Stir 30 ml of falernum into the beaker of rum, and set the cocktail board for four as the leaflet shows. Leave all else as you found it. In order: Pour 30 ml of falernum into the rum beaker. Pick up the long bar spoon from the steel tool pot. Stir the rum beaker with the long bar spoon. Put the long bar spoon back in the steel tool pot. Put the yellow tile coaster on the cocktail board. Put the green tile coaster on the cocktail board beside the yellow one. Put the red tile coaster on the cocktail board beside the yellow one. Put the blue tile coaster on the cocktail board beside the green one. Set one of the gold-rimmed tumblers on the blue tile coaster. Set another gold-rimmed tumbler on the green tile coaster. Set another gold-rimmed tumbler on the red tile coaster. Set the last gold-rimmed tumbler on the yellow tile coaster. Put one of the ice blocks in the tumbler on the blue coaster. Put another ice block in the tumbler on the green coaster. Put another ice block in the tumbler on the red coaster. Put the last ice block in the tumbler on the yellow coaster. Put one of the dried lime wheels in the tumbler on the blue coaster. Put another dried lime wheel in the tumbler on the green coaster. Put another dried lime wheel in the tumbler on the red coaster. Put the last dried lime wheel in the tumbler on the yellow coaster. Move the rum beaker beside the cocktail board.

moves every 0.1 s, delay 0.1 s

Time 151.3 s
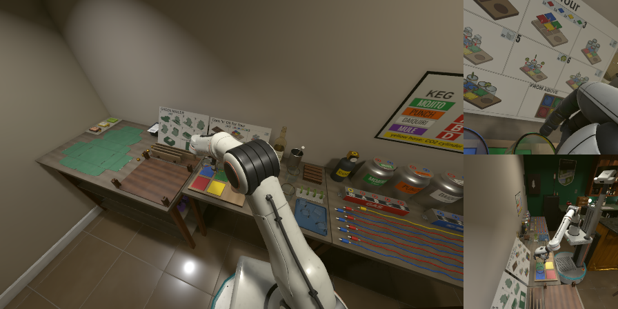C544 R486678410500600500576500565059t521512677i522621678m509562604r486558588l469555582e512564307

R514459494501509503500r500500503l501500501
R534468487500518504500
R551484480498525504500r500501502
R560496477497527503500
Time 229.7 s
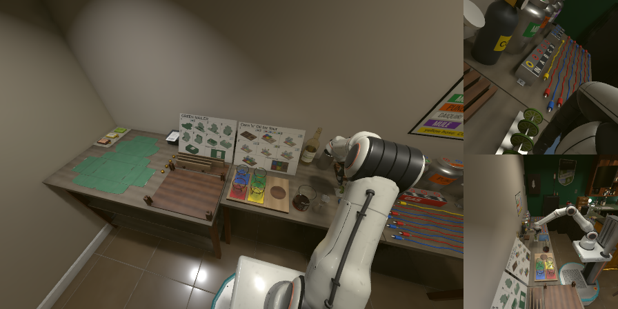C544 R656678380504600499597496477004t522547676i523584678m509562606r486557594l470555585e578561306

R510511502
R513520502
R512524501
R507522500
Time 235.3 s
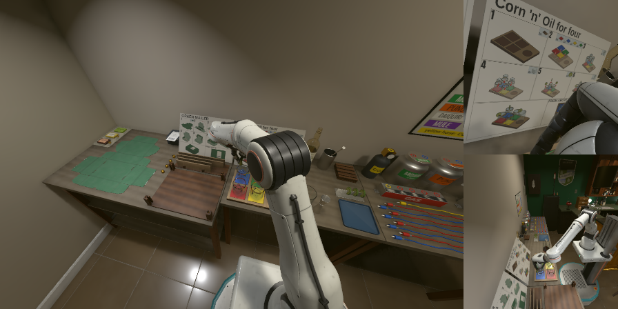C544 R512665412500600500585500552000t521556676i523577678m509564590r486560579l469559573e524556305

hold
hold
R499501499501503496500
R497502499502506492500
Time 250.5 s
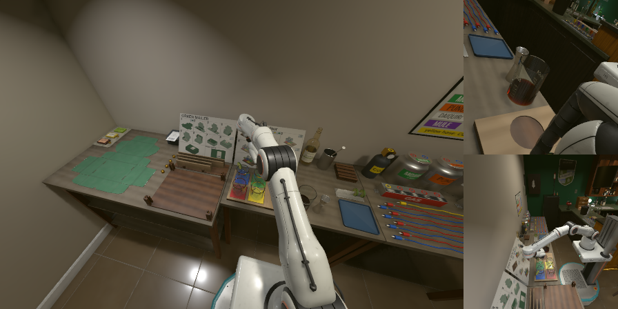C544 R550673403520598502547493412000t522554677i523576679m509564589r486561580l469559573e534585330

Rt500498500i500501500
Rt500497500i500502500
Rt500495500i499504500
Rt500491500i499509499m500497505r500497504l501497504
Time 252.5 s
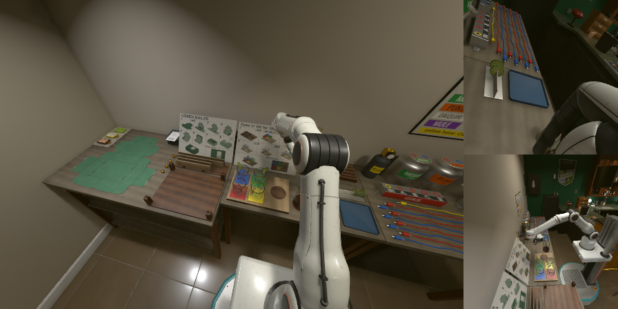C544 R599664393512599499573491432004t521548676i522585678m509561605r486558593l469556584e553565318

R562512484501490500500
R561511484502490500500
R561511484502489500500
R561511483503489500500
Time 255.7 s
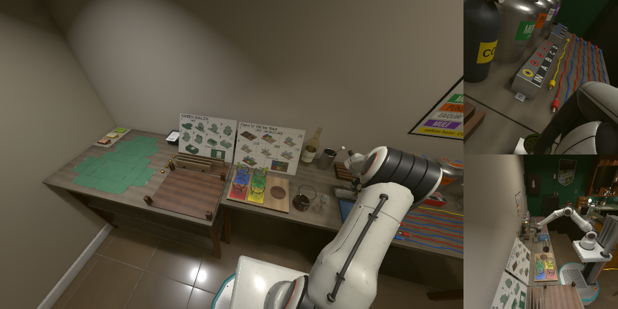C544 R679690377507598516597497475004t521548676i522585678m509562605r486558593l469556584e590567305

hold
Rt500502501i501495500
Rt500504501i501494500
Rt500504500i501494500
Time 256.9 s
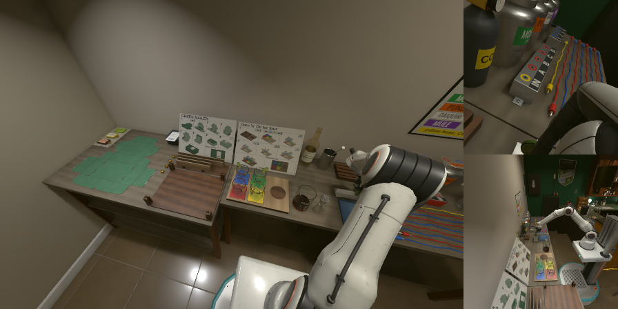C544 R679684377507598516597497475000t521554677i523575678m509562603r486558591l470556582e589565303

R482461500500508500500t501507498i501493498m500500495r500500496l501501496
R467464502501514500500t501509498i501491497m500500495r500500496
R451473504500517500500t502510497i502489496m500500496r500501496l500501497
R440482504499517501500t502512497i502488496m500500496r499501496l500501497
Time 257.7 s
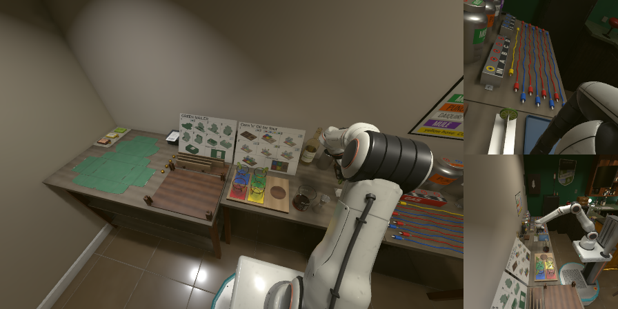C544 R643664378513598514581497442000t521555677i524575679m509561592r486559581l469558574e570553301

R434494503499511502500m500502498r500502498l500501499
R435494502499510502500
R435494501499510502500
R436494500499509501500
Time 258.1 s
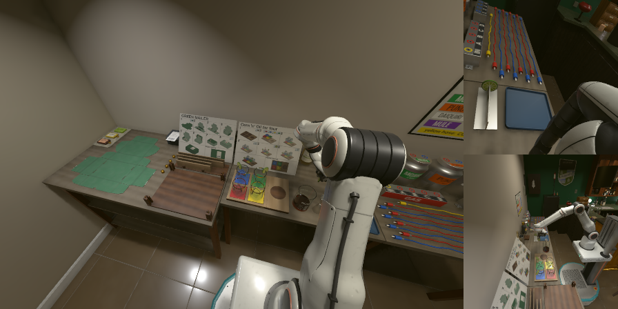C544 R615661379515598511571497430000t521555677i525575679m509564589r486560580l469560572e560552303

R435494500499508501500
R435494500499507501500
R436495499500506501500
R436495498500506502500
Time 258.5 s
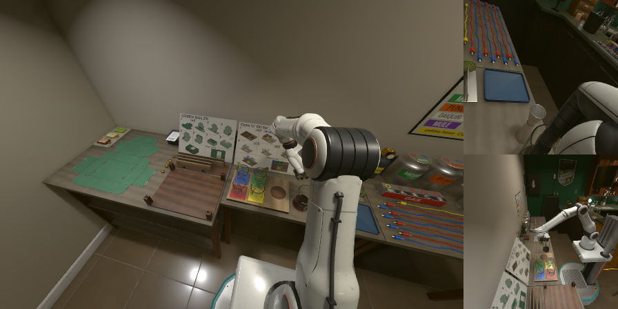C544 R587658379517598509562496422000t521555677i525575679m509564589r486560580l469560572e550551304

R436494497499505502500
R435493497499504501500
R436494496500503501500
R437495496501503502500t503514496r500501499
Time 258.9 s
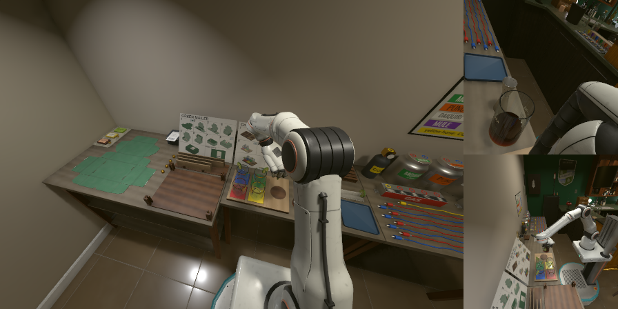C544 R559655378518598507557496418000t521555677i525575679m509564589r486560580l469560572e540552304

R436494496
R437494495501502502500
R436495495
R436497495501501503500
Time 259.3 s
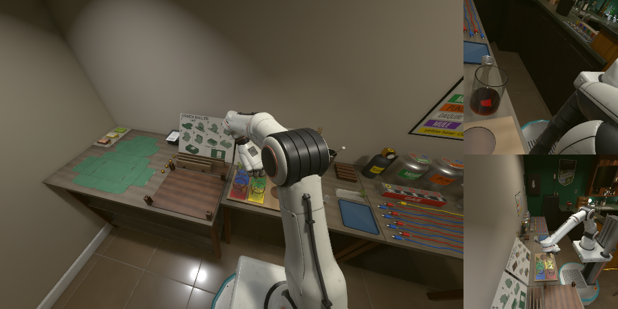C544 R535653376517598508554498416000t522555677i525575679m509564589r486561579l469560572e531554304

R436501495
R443509495501501502500
R460522496
R478531497500501501500
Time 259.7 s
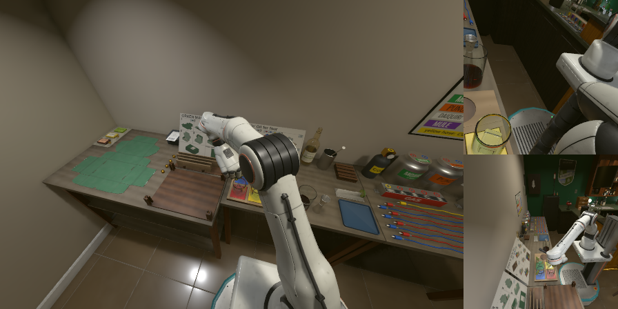C544 R506655374516598509553499415000t522555677i525575679m509564589r486561579l469560572e520559306

R491528498
R497517499
R500507499
Rt503513496i501486495
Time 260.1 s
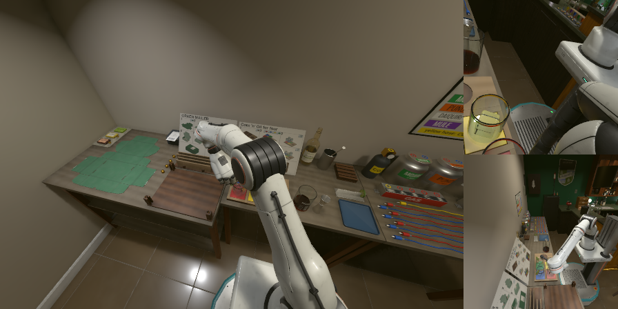C544 R502666374516598509552499415000t522555677i525575679m509564589r486561579l469560572e516564310

Rt503509497i500490496
Rt503506498i500493498r499500500
Rm500500501r499500501l501499501
Rt502507498
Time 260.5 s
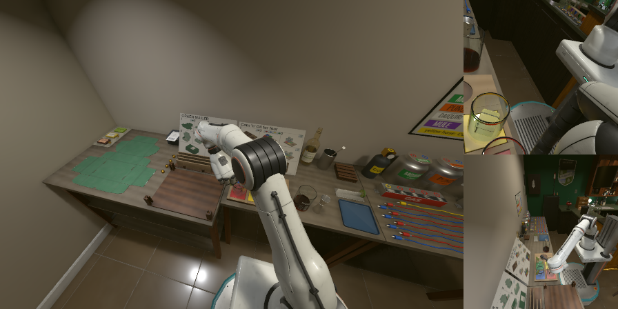C544 R502666374515598509552499415000t523554677i523576679m509564589r486561579l469560572e516564310

R502499499t501507498m500500502r500500501
hold
hold
hold
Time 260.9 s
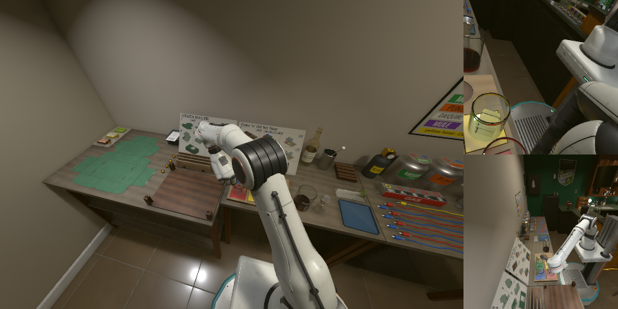C544 R503666374515598509552500415000t523554677i523576679m509564591r486561581l469559573e516564310

R501500499499499499500
R501501498496498498500
R501502498494498497500
R501504498t501508498i502491497
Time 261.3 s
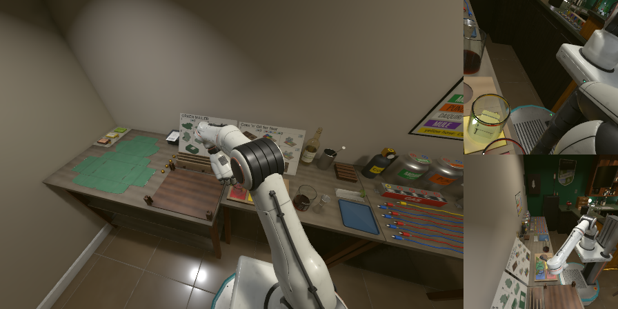C544 R503666374516598506553497416000t523554677i523576679m509564591r486561581l469559573e515565311

R501505499498499499500t501509497i502490496m500500499
R501505498t501507498i501493498r500500499
R501505498500500499500
R501504499r500500501
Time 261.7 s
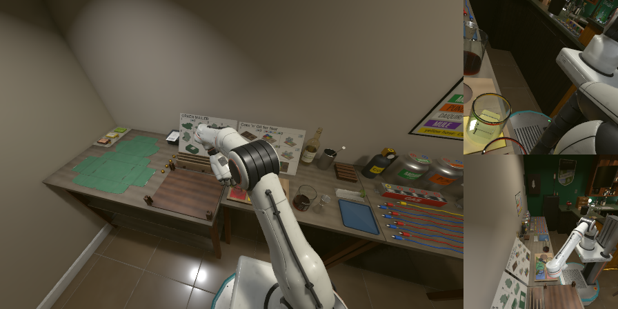C544 R503669373519598502555491417000t523554677i524576679m509564590r486561580l469559573e514568313

R501504499500500500500i501492497m500500501r500500501
R501505499t500507498l501500501
R501505499
R501505499
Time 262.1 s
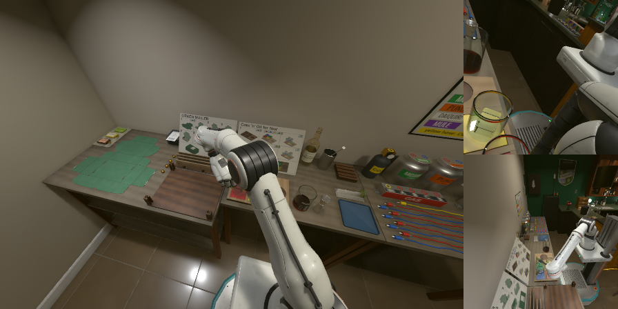C544 R503671373519598502555491417000t522554677i523575679m509564591r486560581l469559574e514570314

R501504498
R501503498
R500501499
R501499499t501508498
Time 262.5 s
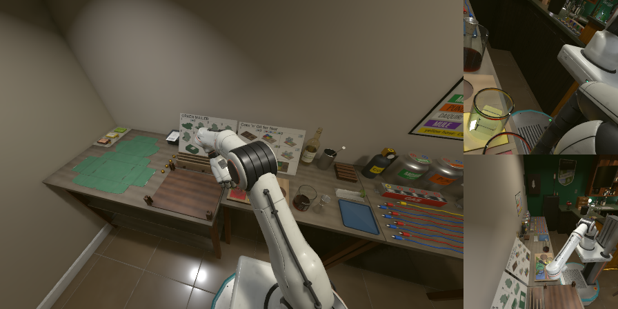C544 R503673373519598502554491417000t522554677i523575679m509564591r486561581l469559574e513570314

Ri501491497m500500499r500500499l500500499
hold
Rm500500498r500501498
Rl500501499
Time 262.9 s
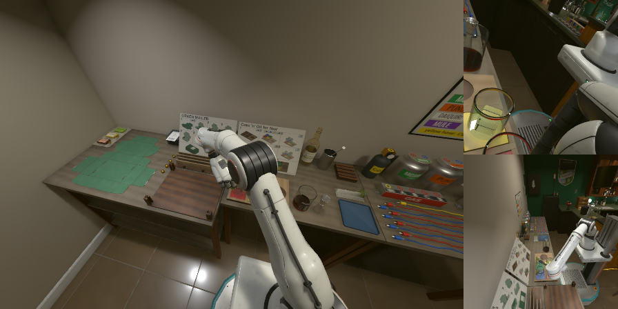C544 R503673373519598502555491417000t522554677i523575679m509564590r486560581l469559573e513570314

hold
R500499499t501506498i501493498
Rt500502499i500498499l500499500
Rt500499500i500501500l500499501
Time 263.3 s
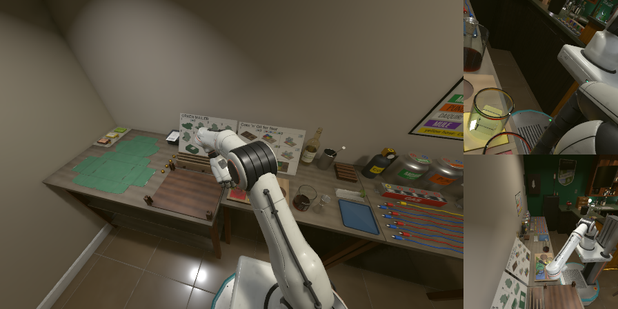C544 R503673373519598502555491417000t522554677i523576679m509564589r486561580l468560572e513570314

Rt500499500i500501500
Rt500498500i500502500
Rt500497500i500502500l501500500
Rt500494500i499507499m500500503r500499502l501499502
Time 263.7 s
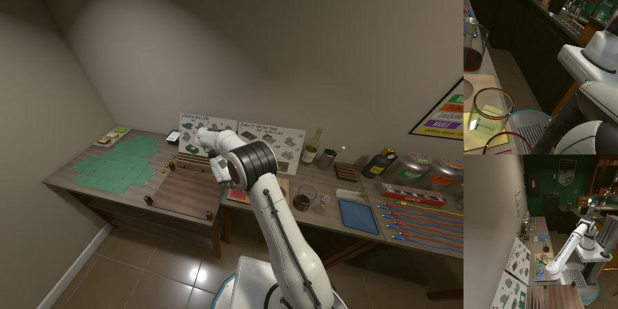C544 R503673373519598502555491417000t522552677i523577679m509564589r486561580l468559573e513570314

Rt500492500i499508500r500497505l500500504
Rm500498510r500495506l501499505
Rt499495499m500499505r500498508
R501498499m499499510l502497505
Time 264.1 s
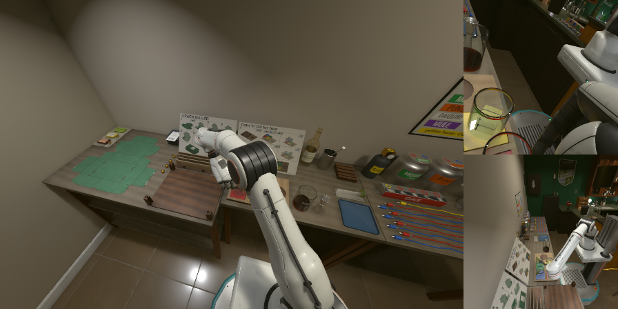C544 R503673373519598502555491417007t522545677i522584678m509563594r486558584l468558576e513570314

R501489499t500502500m499500507r500500506l501497505
R503478499t500504501m500500507r500500503l501499505
R510466499499498502500m500500503r500500503l500500503
R522461501498496504500t500503500r500500502
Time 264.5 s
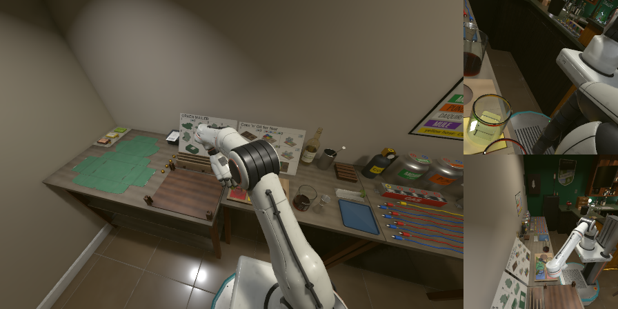C544 R504666373519598502555491417007t521546677i522586679m509562605r486557592l470555583e514568313

R542472503497494505500l500500501
R560487504496493505500
R568498505496493503500
R569502505496493502500
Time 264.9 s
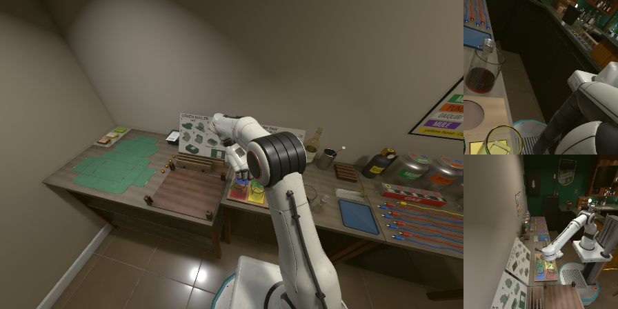C544 R523657375510599499563493423004t522548677i522586679m509562605r486557594l469555584e524559308

R569505504496493502500
R569505503497494502500
R569505503498493501500
R568506503498492501500
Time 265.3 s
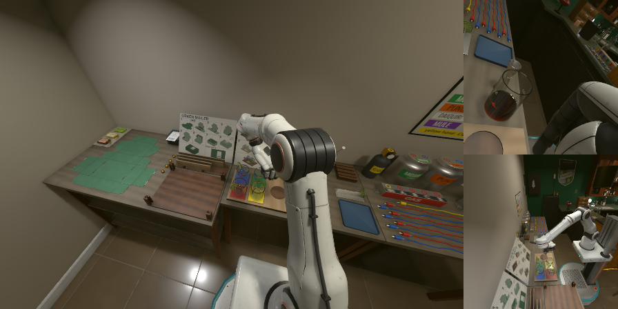C544 R552659378506600495571492430004t522548677i522586679m509562605r486557594l469555584e536555308

R569507502498493501500
R569506502499493501500
R569507500499492501500
R569507499500492501500
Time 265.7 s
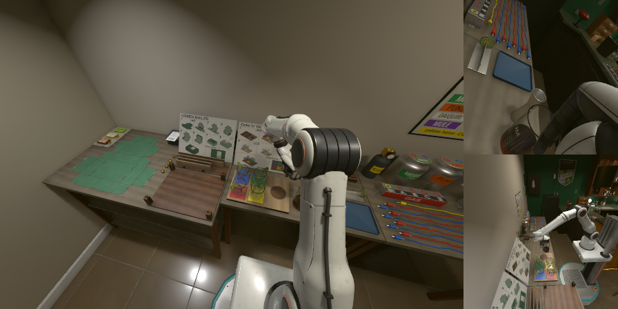C544 R581662379503600492579493439004t522548677i522586679m509562605r486557594l469555584e547555308

R569509499500493501500
R568509498500493501500
R568510496501493500500
R568510495502493500500
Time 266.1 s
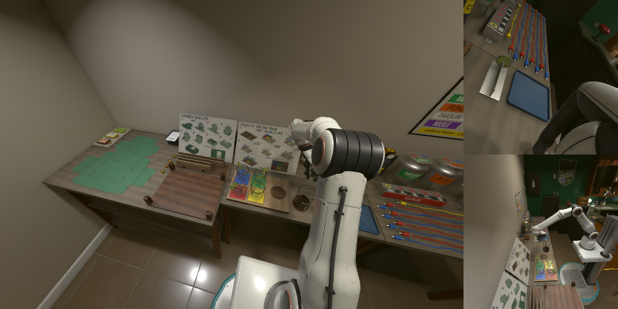C544 R610666380500600491585495448004t522548677i522586679m509562605r486557594l469555584e558556308

R568510494502493500500
R568510494502493500500
R566510494502492499500
R567510494503492498500
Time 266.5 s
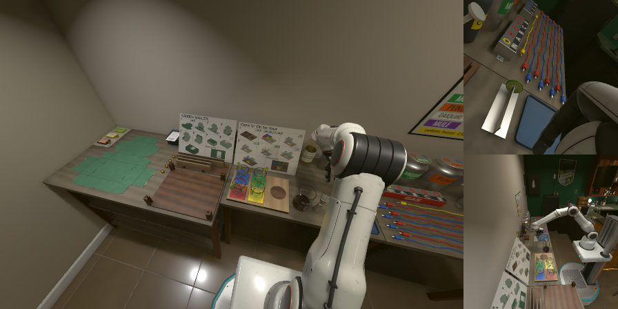C544 R639671378498600492591498458004t522548677i522586679m509562605r486557594l469555584e570559308

R567511493504492498500
R565510493504492498500
R560509493503492497500
R551507494503492496500
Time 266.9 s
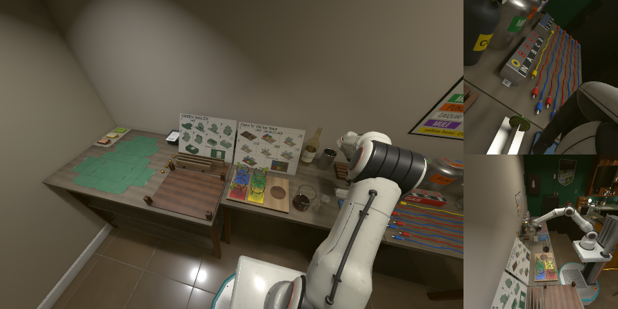C544 R667675376499600496595499469004t522548677i522586679m509562605r486557594l469555584e582564307

R536505496503494496500
R523502497502496497500
R510501498
hold
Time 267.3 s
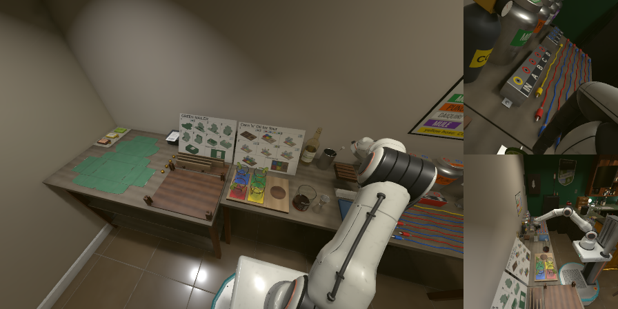C544 R681678375502600498597497477004t522548677i522586679m509562605r486557594l469555584e589568306

R500500500
R500499500
R500500499
R505504499501500499500
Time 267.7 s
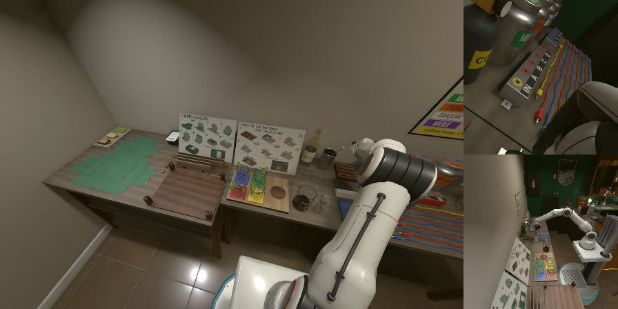C544 R682678375503600498597497477004t522548677i522586679m509562605r486557594l469555584e590568306

R511510499
R514520499
R513525500501499499500
R508523499501499499500
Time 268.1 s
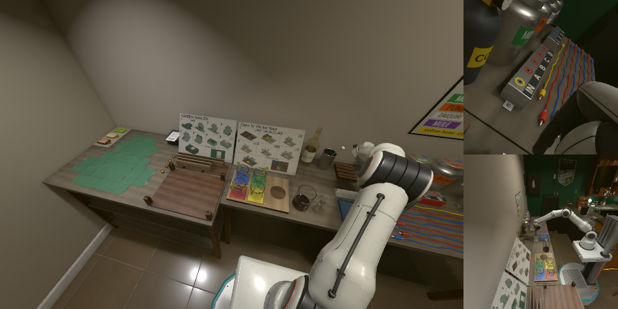C544 R686684375503600499597496477004t522548677i522586679m509562605r486557594l469555584e593572307

R503515499
R499507499
hold
Rt500499500
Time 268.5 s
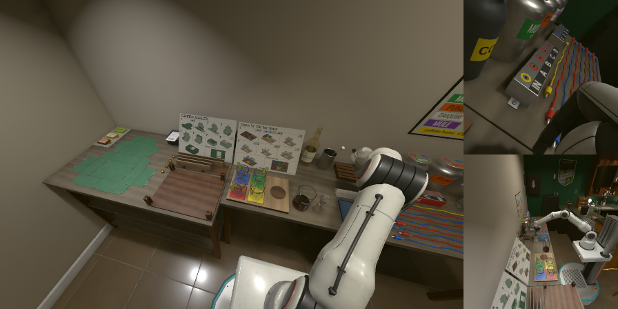C544 R688690376504600500597496478004t521549676i522586679m509562605r486557594l469555584e595576309

R499502499
Rt500501500i500496499
Rt500504501i500494500
hold
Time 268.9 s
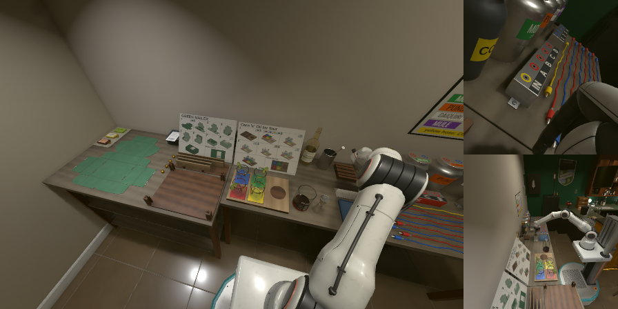C544 R688690376504600500597496478003t521549676i522584678m509562605r486557594l469555584e595576309

Rt500505500i500495500
Rt501507499i501493499
Rt500507499i501494500
R499500498
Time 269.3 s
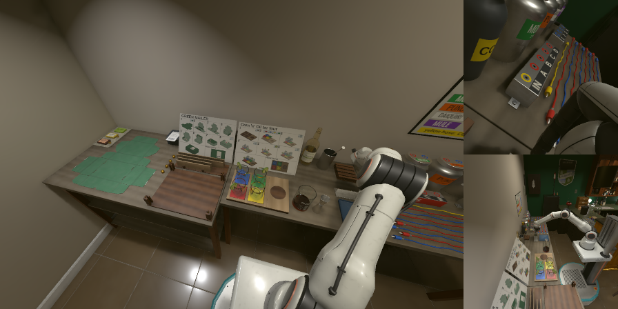C544 R688690376504600500597496478000t521553677i523577678m509562605r486557594l469555584e595576309

R499493498t501505498i501496498m500500499
R499483498t501509496i502490495m500500496r500500496l501501497
R499470499t501514495i502486494m500500495l501501496
R497463499t501513496m500500495r500500496
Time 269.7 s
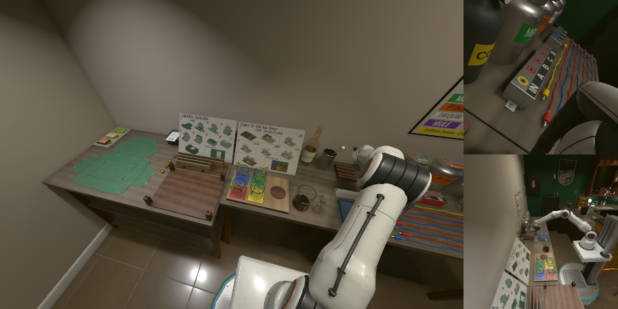C544 R688685375504600500597496478000t522555676i524576678m509562603r486557592l470556583e594575308

R485460500m500500495r500500496l501501496
R471462499500500499500m500500496r500500496
R455468498500500500500m500500496r500500496l501501497
R443477498m500500496r499501496l500501497
